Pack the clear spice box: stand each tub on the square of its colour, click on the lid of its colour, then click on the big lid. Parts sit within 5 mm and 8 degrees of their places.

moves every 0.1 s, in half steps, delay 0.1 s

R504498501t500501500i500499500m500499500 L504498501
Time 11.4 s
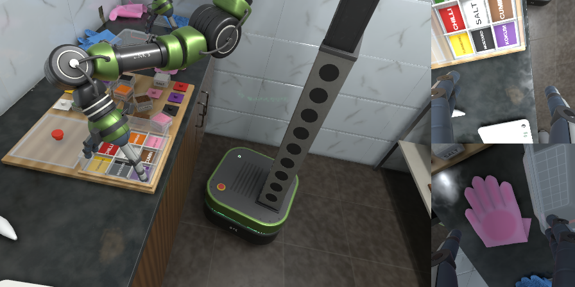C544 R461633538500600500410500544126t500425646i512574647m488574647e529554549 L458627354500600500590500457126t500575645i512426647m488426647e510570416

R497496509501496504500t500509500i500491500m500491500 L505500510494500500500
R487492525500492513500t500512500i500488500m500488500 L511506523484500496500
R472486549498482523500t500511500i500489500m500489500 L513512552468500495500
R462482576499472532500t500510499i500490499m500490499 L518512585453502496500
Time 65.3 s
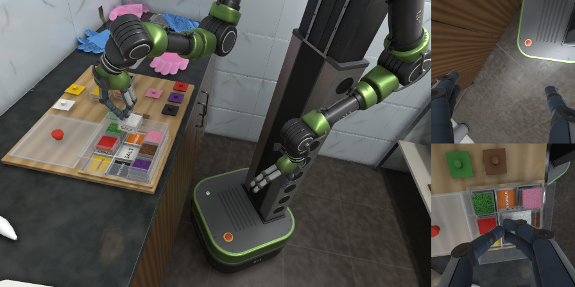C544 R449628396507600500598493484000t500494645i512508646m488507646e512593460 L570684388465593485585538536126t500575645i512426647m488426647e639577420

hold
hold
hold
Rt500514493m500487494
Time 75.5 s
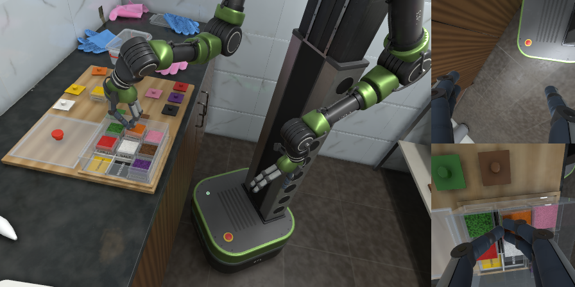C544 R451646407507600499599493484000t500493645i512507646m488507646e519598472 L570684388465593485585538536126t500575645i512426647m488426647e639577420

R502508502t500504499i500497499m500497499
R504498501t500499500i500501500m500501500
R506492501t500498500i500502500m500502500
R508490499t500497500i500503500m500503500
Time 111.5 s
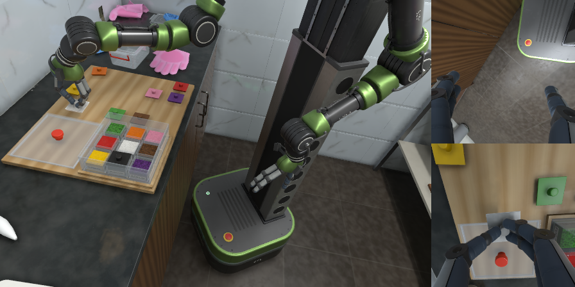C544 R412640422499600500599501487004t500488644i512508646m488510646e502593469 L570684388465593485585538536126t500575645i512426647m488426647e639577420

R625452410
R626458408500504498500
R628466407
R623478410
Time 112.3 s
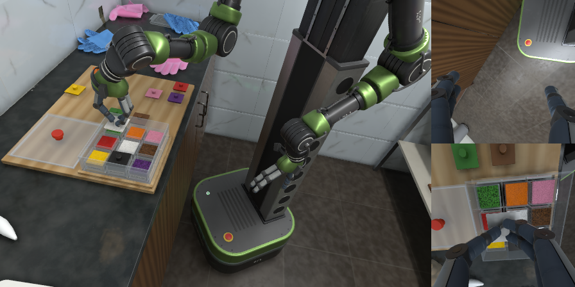C544 R450631394499600500599501485004t500488644i512508646m488510646e515594461 L570684388465593485585538536126t500575645i512426647m488426647e639577420

R522510486
hold
hold
hold
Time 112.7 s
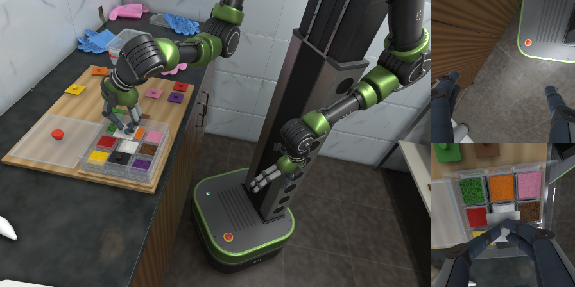C544 R454633391500600500599500484004t500488644i512508646m488510646e516594460 L570684388465593485585538536126t500575645i512426647m488426647e639577420

Rt500510496
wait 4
R501518504495500497500
R499534506491502493500
R499544508486502490500
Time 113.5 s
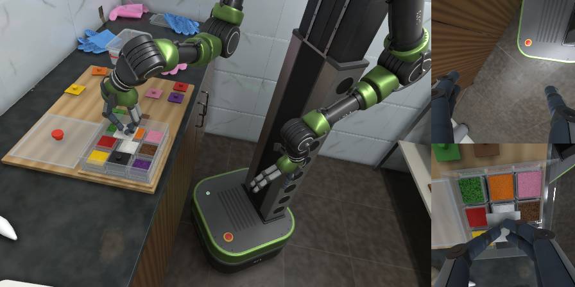C544 R454635391502600498599498484004t500488644i512508646m488510646e516594461 L570684388465593485585538536126t500575645i512426647m488426647e639577420

R497540509486502490500
R501538506488502492500
R502534502491500493500
R502528500
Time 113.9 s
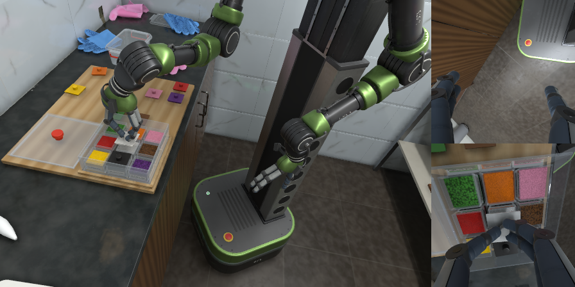C544 R454642392506599492598492483004t500488644i512508646m488510646e516595464 L570684388465593485585538536126t500575645i512426647m488426647e639577420

R500520500496500499500
R499512504
R497506507
R499506504507500505500
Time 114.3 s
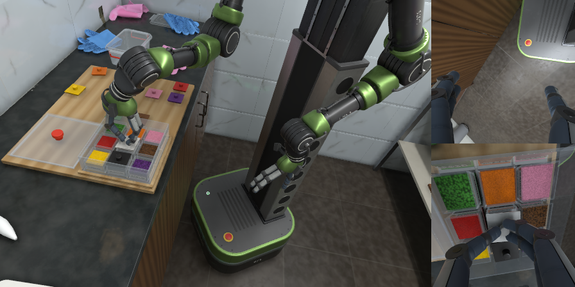C544 R454644392507599490598491483004t500488644i512508646m488510646e516596465 L570684388465593485585538536126t500575645i512426647m488426647e639577420

R502508502514500510500
R506514497518500513500
R505516493514500512500
R505522495509500507500
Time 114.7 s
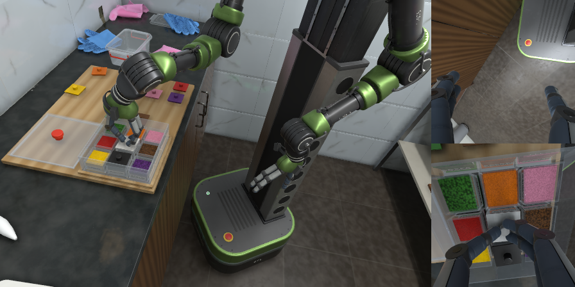C544 R454646392501600498598498483004t500488644i512508646m488510646e516595463 L570684388465593485585538536126t500575645i512426647m488426647e639577420

R504530499
R502538500
R502542502
R502542502
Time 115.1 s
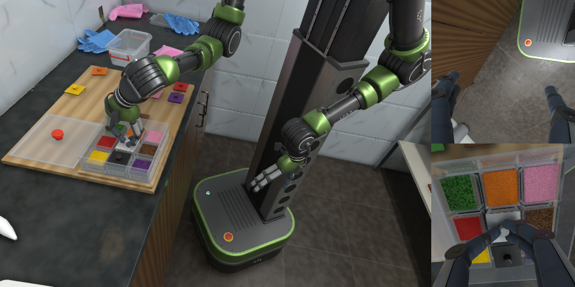C544 R454646392499600499598501483004t500488644i512507645m488510645e516594462 L571684389465593485585538536126t500575645i512426647m488426647e639577420

R502542502502500498500
hold
hold
R502522502
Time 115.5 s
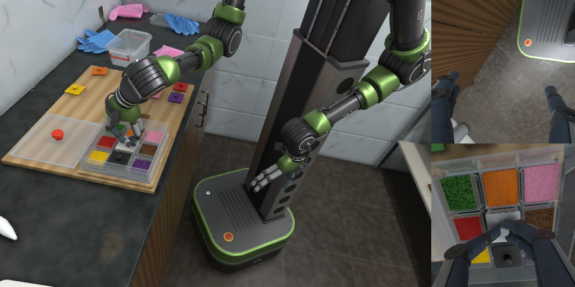C544 R454646392499600499598501482004t500488644i512507645m488510645e516594462 L571684389465593485585538536126t500575645i512426647m488426647e639577420

R502504502
R502488502
R502478502
R502476502
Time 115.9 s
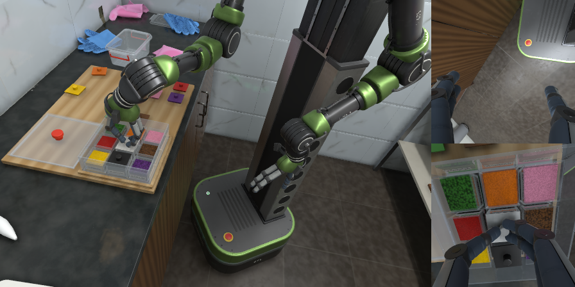C544 R454645391500600500598500483004t500488644i512508646m488510646e517595462 L570684388466593485585537536126t500575645i512426647m488426647e639577420

hold
hold
hold
hold
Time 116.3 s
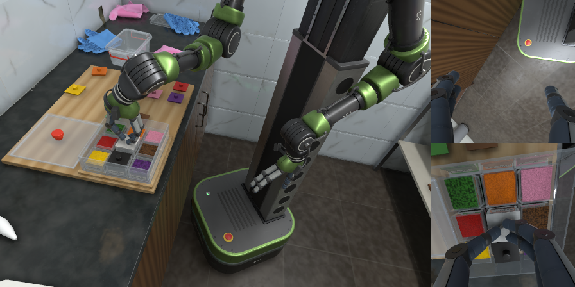C544 R454643392500600500598500483004t500488644i512508646m488510646e516595462 L570684388465593485585538536126t500575645i512426647m488426647e639577420

hold
R498506500
R498512502t500508497i500494497m500492497
R498514502t500503499i500498499m500497499
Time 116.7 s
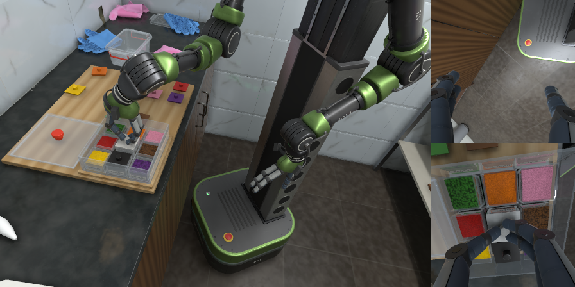C544 R454644391500600500598500483004t500488644i512508646m488510646e516595462 L570684388465593485585538536126t500575645i512426647m488426647e639577420

R498512502t500499500i500501500m500501500
R500508502t500498500i500502500m500502500
R500504502t500497500i500503500m500503500
Rt500496500i500504500m500504500
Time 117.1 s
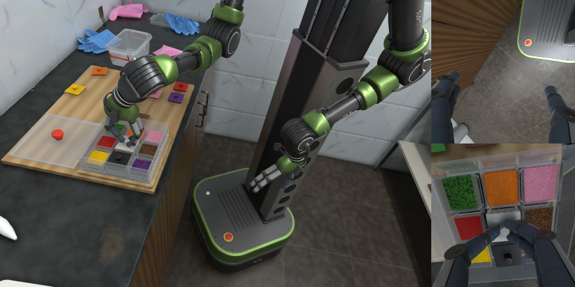C544 R454646391500600500598500483008t500486645i512510646m488513647e516595462 L570684388465593485585538536126t500575645i512426647m488426647e639577420

Rt500493500i500510500m500507500
Rt500495501i500510501
Ri500507501
R500494502
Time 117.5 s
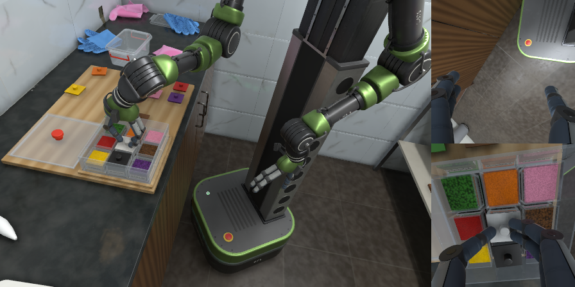C544 R454646392500600500598500483022t500480645i512519647m488519647e516595462 L570684388465593485585538536126t500575645i512426647m488426647e639577420

R500486502t500499500
R500474502
R500462502
R507458517500504500500t500502500i500498500m500499500
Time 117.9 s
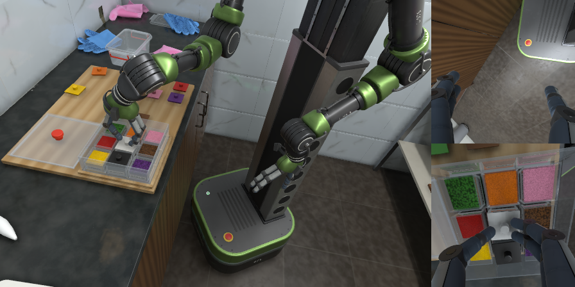C544 R454643392500600500598500483023t500479645i512520647m488520647e516595462 L570684388465593485585538536126t500575645i512426647m488426647e639577420

R516460544500510500500t500506498i500495498m500496498
R528470582500518500500t500502499i500498499m500498499
R538482615500526500500t500506498i500495498m500495499
R546494640500532500500t500499501i500500501m500501501
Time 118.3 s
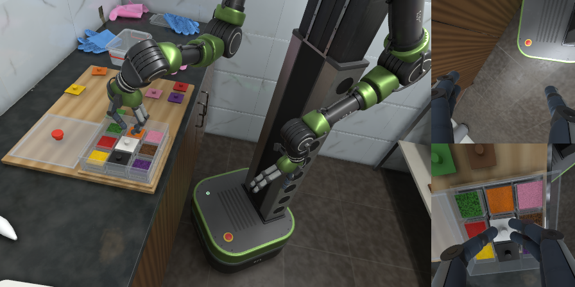C544 R456637399500600500597500477017t500483644i512516646m488517645e518596465 L570684388465593485585537536126t500575645i512426647m488426647e639577420

R550502650500534500500t500504499i500497499m500498499
R552508653500536500500t500508497i500494498m500494498
R552514653502536500500t500500501i500499500m500499500
R552518651502536500500t500502500i500498500m500498500
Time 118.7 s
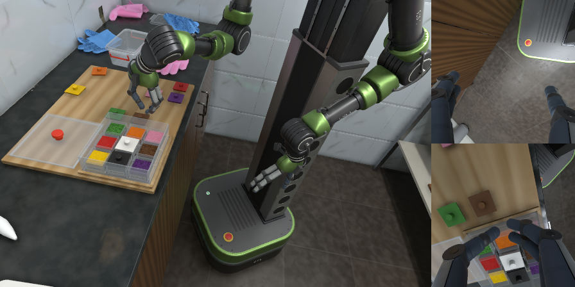C544 R465638426500600499590500456006t500489643i512512645m488513645e531602486 L570684388465593485585538536126t500575645i512426647m488426647e639577420

R552522651502536500500t500493503i500504502m500504502
R550524650502536500500
R550528650502536500500
R550530650502536500500
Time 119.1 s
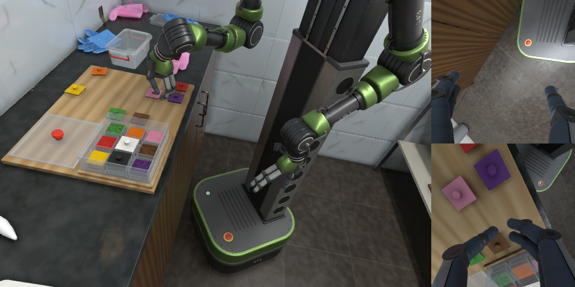C544 R473642451500600499579500439016t500483645i512515646m488516646e544602503 L570684389465593485585538536126t500575645i512426647m488426647e639577420

R552532649502534500500i500501500
R548532642502534500500
R544532628502530500500
R536528605500526500500
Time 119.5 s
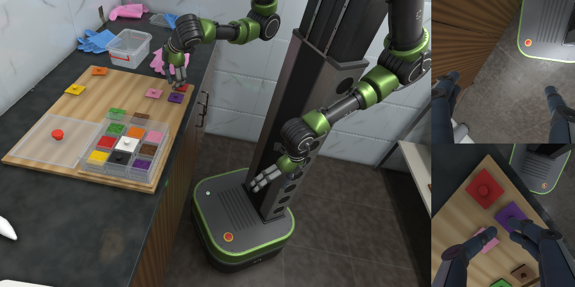C544 R481647474500600500566500425017t500482646i512516646m488517646e561598513 L570684389465593485585538536126t500575645i512426647m488426647e639577420

R528524580500520500500
R519516552
R509508527502506500500
hold
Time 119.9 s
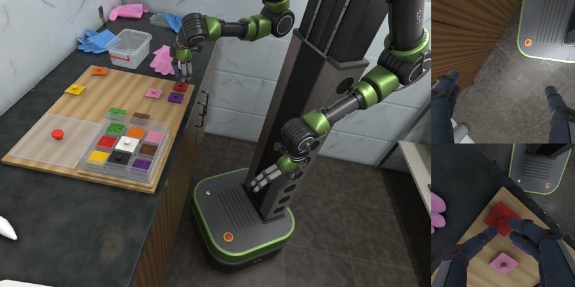C544 R485650485500600499559499419017t500482646i512516646m488517646e570594514 L570684389465593485585538536126t500575645i512426647m488426647e639577420

hold
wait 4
R500502498
hold
hold
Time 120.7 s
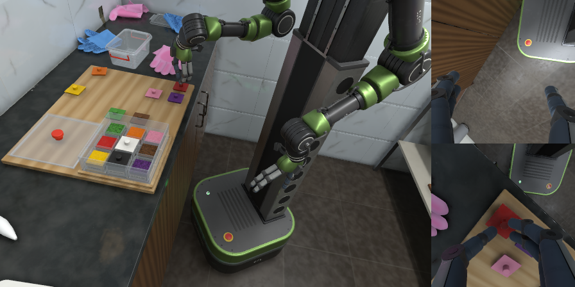C544 R485650485500600500559500419017t500482646i512516646m488517646e570595514 L570684389465593485585538536126t500575645i512426647m488426647e639577420

R498500498
hold
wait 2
R500518500
R500532500t500504500i500496500m500496500
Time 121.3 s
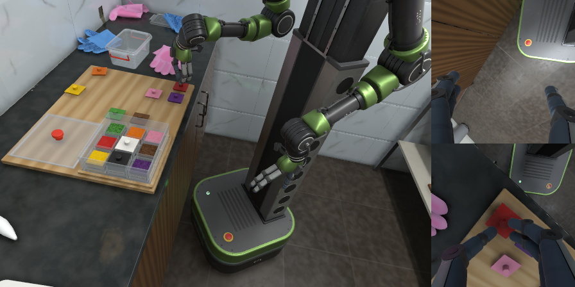C544 R485651485500600500559500419017t500482646i512516646m488517646e570595513 L570684389465593485585538536126t500575645i512426647m488426647e639577420

R500536500t500505500
R500528500t500505500i500496500m500495500
Rt500505500i500495500m500495500
Rt500505500m500495500
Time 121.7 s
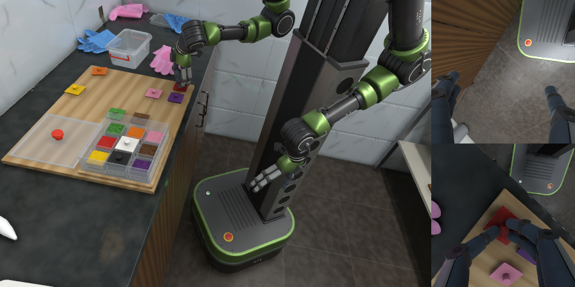C544 R485655485500600500559500419009t500487646i512513647m488513647e570595513 L570684389465593485585538536126t500575645i512426647m488426647e639577420

Rt500505500i500501500m500500499
Rt500501500i500499500m500499500
Rt500505498i500495498m500495498
Rt500509496i500490497m500490497
R502504498t500512494i500488495m500488495
R502496498t500512494
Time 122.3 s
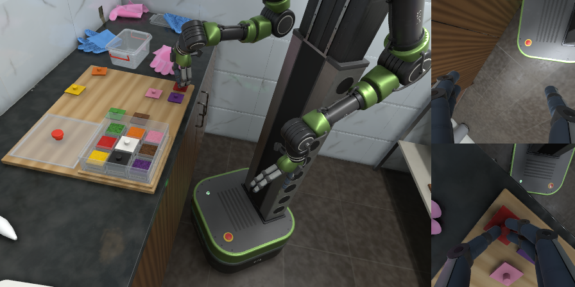C544 R485655485500600500559500419004t500489645i512511647m488511647e570595513 L570684389465593485585538536126t500575645i512426647m488426647e639577420

R497484492i500490496m500490496
R491466481
R476454455
R461450424
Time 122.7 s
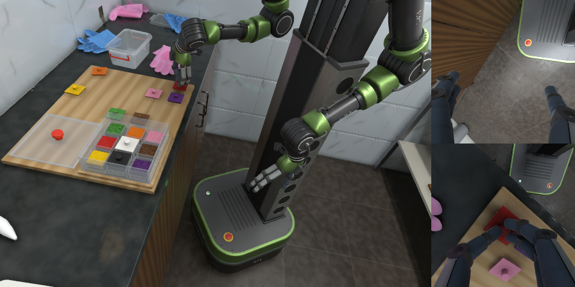C544 R484651482500600500559500419004t500490645i512510646m488510646e567596513 L570684389465593485585538536126t500575645i512426647m488426647e639577420

R443452394
R435456377
R431458368
R431460366
